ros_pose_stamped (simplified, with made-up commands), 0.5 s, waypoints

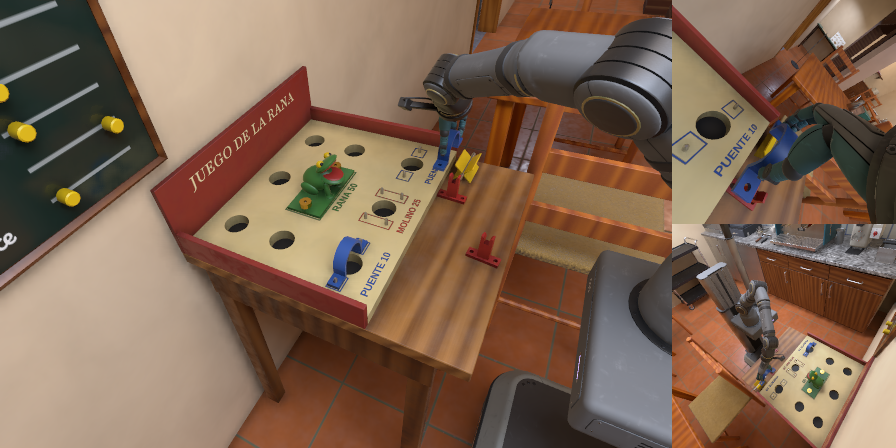R 484 -253 114, 0 -1 -100, -3 -100 1, 62, tips 13 3 104, 18 77 105, 3 78 105. Base. Camera 315 493 623, 38 -60 -70, -88 -47 -8
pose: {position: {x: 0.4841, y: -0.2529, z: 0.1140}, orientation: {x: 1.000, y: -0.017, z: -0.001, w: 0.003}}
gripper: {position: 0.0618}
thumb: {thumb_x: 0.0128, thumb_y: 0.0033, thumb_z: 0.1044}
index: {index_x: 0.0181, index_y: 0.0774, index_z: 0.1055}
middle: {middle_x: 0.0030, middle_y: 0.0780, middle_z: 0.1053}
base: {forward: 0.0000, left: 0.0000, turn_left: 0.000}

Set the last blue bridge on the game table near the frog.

pose: {position: {x: 0.5664, y: -0.2614, z: 0.0834}, orientation: {x: 1.000, y: -0.003, z: 0.004, w: 0.000}}
gripper: {position: 0.0469}
thumb: {thumb_x: 0.0137, thumb_y: 0.0254, thumb_z: 0.1027}
index: {index_x: 0.0174, index_y: 0.0636, index_z: 0.1057}
middle: {middle_x: 0.0031, middle_y: 0.0702, middle_z: 0.1049}
base: {forward: -0.0002, left: 0.0000, turn_left: 0.000}
